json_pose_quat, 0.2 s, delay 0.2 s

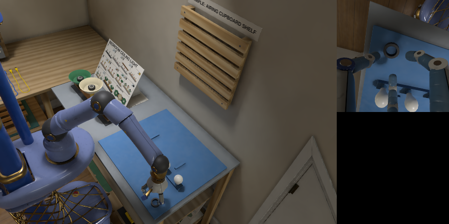R 323 -453 86, 0 1 -100, 18 98 1, 54, tips 0 -35 146, 31 17 146, -30 17 147. Base. Camera -50 -908 1200, 46 54 -70, 81 -58 8
{"arm": {"position": [0.323, -0.453, 0.086], "rotation": [0.003, -0.090, -0.996, -0.007], "gripper": 0.054, "thumb": [0.000, -0.035, 0.146], "index": [0.031, 0.017, 0.146], "middle": [-0.030, 0.017, 0.147]}, "base": [0.000, 0.000, 0.000]}

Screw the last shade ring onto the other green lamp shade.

{"arm": {"position": [0.323, -0.457, 0.078], "rotation": [0.000, -0.089, -0.996, -0.003], "gripper": 0.055, "middle": [-0.031, 0.018, 0.147]}}
